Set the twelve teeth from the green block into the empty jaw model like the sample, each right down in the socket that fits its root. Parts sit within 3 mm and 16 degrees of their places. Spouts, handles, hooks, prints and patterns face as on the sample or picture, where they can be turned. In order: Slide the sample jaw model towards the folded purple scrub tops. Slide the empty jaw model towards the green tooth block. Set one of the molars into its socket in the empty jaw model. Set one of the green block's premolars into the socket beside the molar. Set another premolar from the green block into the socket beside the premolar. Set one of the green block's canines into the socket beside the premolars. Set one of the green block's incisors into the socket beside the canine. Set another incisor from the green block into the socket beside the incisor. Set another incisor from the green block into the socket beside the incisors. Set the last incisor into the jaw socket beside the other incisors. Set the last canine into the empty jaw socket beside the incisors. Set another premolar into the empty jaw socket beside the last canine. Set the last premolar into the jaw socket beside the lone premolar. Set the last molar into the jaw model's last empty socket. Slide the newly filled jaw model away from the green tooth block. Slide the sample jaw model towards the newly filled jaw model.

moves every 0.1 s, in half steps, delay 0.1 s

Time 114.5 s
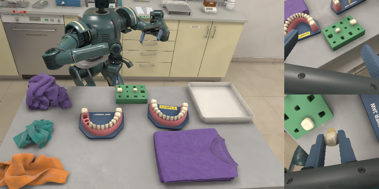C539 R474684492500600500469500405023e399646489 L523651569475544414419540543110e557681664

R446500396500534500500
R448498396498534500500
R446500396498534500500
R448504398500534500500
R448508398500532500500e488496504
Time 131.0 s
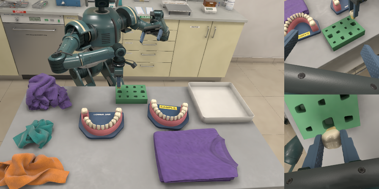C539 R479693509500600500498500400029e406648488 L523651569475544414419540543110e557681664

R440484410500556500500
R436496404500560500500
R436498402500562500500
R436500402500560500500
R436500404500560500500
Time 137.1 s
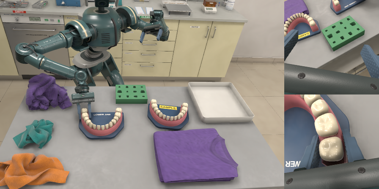C539 R441712455515570431403498477038e363650506 L523650569475544413419540543110e557681664

R536498408
R540494398496508496490
R540492396496508496460
R536492394
R536492394
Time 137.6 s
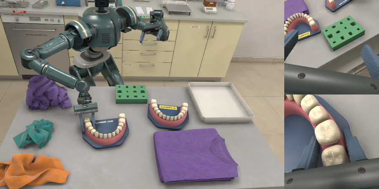C539 R450713432519571433404499472043e374654498 L523651569475544414419540543110e557681664

R534490392
R534490392
R532490394e582516470
R530490404e582512474
R524492418e574508480
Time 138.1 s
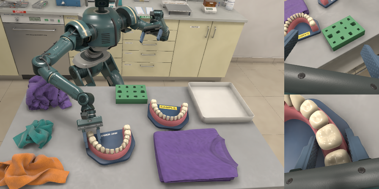C539 R458713411520571433404499471047e387658492 L523651569475544414419540543110e557681664

R518492434
R512492452
R506492470
R502492480
hold
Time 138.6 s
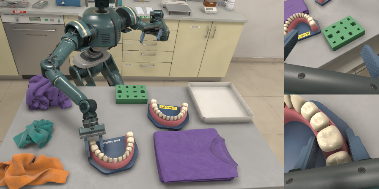C539 R462713401520571432404500472048e398659489 L523651569475544414419540543110e557681664

hold
hold
R500494482498514502500
R504494474
R510494462
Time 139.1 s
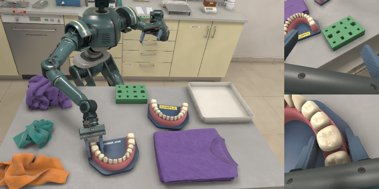C539 R462713400520570432404500472047e398659489 L523651569475544414419540543110e557681664

R514494454
R516494452496512500500
R516496454
R514494464496508498500
R510494474496506498500
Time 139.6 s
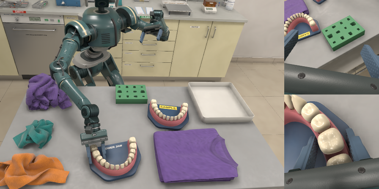C539 R465713393520571432404499471049e408661488 L523651569475544414419540543110e557681664

R506494484496504500500
R504494490496500500500
R500496494
hold
hold
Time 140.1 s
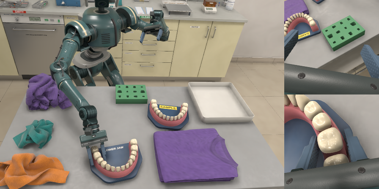C539 R466713392525570433406500465044e409662488 L523651569475544414419540543110e557681664

hold
R500500500500500500500
hold
hold
hold
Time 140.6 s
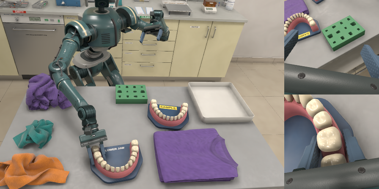C539 R466713392528570434408501462040e407662488 L523651569475544414419540543110e557681664

R500500500500500500500
hold
hold
hold
R500500500500500500500
hold
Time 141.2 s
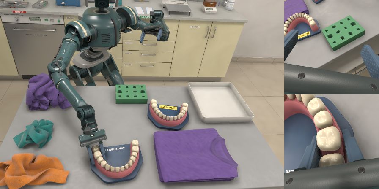C539 R466713393530570435409501459037e406662489 L523651569475544414419540543110e557681664

hold
hold
hold
R500500500500500500519
hold
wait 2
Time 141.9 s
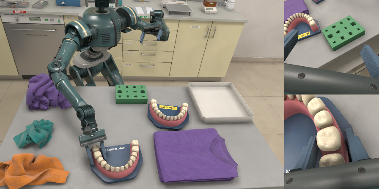C539 R466713393530570435409501459056e406662489 L523651569475544414419540543110e557681664

hold
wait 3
R502484492
R502466484
R502444488
R502428498
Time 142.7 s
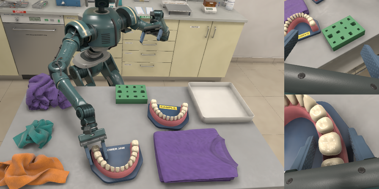C539 R467710391530570435409501459056e408661488 L523651569475544414419540543110e557681664

R502420504
R506424510
R518440528500504502500
R534458550502506502500
R550480572502508502500
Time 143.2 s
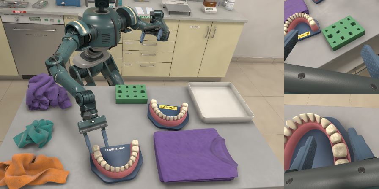C539 R469691394529570435408501460056e405654488 L523651569475544414419540543110e557681664

R554496580504510502500
R560502586504510500500
R560502586504510500500
R560502588504510502500
R560502586504510502500e534494498
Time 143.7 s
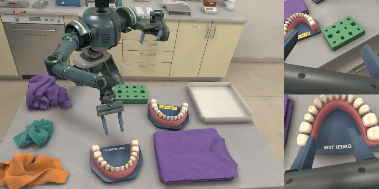C539 R484689415523571434405501468056e405653488 L523651569475544414419540543110e557681664

R560502586504510502500e542490498
R560502586504510502500
R558502586504510502500
R560502588504510502500
R558502586504510500500
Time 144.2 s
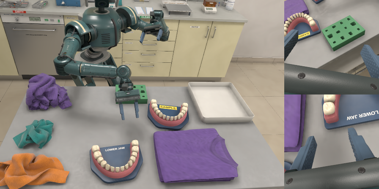C539 R500689438516573434403500477056e417652487 L523651569475544414419540543110e557681664

R560502586502510500500
R560502586502510502500
R560502586504510502500
R558504584504512502500
R558510584504510502500e582494532
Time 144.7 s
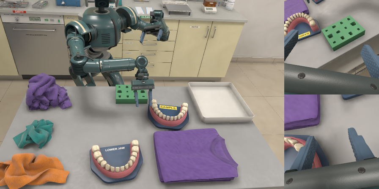C539 R516689461509575434401500487056e437652491 L523651569475544414419540543110e557681664

R556522580504510500500e572500534
R548530570502508500500e562512534
R532530548502506500500
R516522524
R506512508
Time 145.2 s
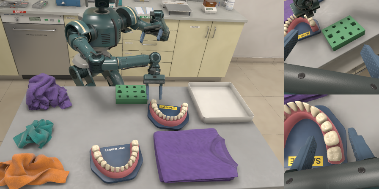C539 R530694480503576435400500495056e454654499 L523651569475544414419540543110e557681664

hold
hold
R500500500
R500502500
R500508498500500502500
R500518498
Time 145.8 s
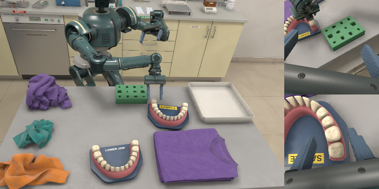C539 R531696481503576436400500495056e455655500 L523651569475544414419540543110e557681664

R500530498498500502500
R500538496498500502500
R500542496
R500544498
R500538500
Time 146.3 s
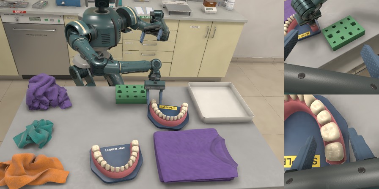C539 R530705480502576435400498495056e456658501 L523651569475544414419540543110e557681664

R500532500
R500522500
R500512500
hold
hold
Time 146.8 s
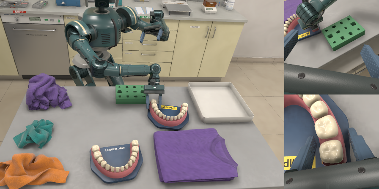C539 R530712480502576435400498495056e456662501 L523651569475544414419540543110e557681664

R500500500500500500460
R500500500500500502460
R500500500500500502460
R500500500500500500460
R498500500500500500490
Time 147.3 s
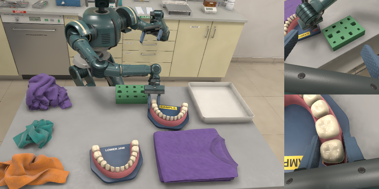C539 R531712480502576435400498495038e456662501 L523651569475544414419540543110e557681664

R498500500500502500490
R498500500500502500490
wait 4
R496500500
R488500498
R472500494500500500500
R450500488
R422500482500500502500
R402498476500502502500
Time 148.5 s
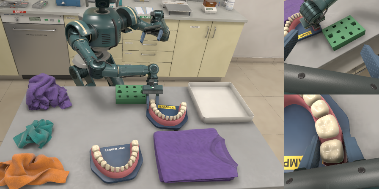C539 R528712480505576435400499491038e452662498 L524651569475544414419539543110e557681664

R390498474498502502500
R386498474498502500500
R388496478498504500500
R388494480
R390494482
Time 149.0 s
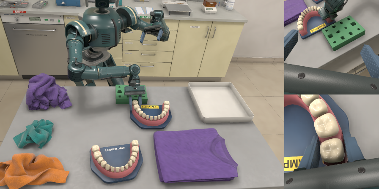C539 R501712476510576436401498483038e421661488 L523651569475544414419540543110e557681664

R394494482
R394494476
R394494468e398478508
R394494462
R394494460
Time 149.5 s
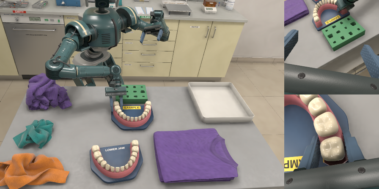C539 R478712472510577437402499482038e400658489 L523651569475544414419540543110e557681664

R398492462
R402494466
R418492472494510500500
R436492482
R456492488
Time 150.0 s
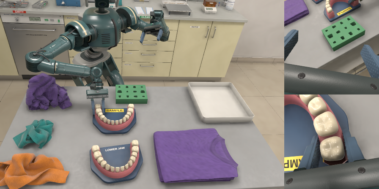C539 R455713465510577437402498483038e376654497 L523651569475544414419540543110e557681664

R472492490
hold
hold
hold
hold
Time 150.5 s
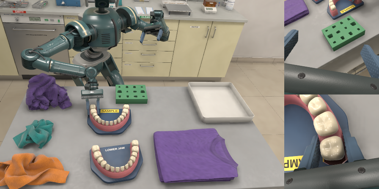C539 R450712464509577437401498484038e372653500 L523651569475544414419540543110e557681664

R500500500500500500500
hold
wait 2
R500500500500502500519
hold
hold
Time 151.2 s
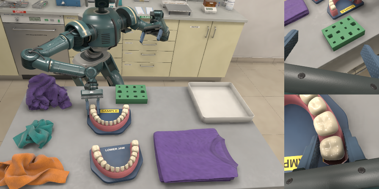C539 R450712464509577437401498484045e372653500 L523651569475544414419540543110e557681664

R500500500500500500500
R500498500
R496488498498502500500
R494474494496506500500
R496458496
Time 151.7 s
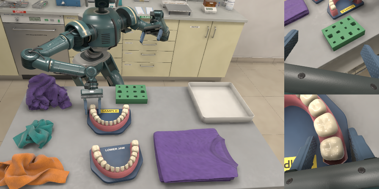C539 R449710464508576435401498486057e371653500 L523651569475544414419540543110e557681664

R498444498
R500430500
R504418500498500500508
R522416506494494500500
R546420514488488498500
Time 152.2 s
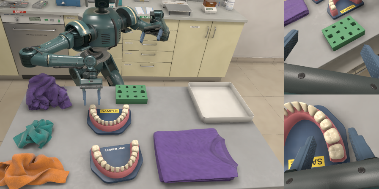C539 R450693464508575434401498486062e370651500 L523651569475544414419540543110e557681664

R574432522482480496500
R598444528478472494500
R604464530476470492500e570500466
R596482530478474492500e564500474
R568492522484480494500
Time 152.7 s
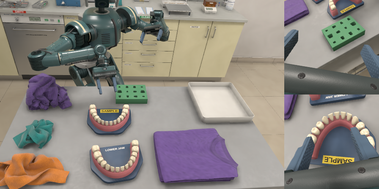C539 R473678470526562426406498465065e384651493 L523651569475544414419540543110e557681664

R538498512492488496500
R516500506496494498500
R506500502
hold
hold
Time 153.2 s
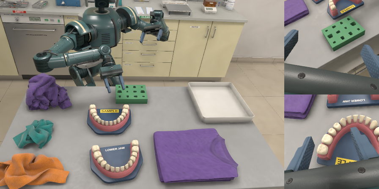C539 R481678473533556425409498458065e391651491 L523651569475544414419540543110e557681664

hold
hold
hold
hold
hold
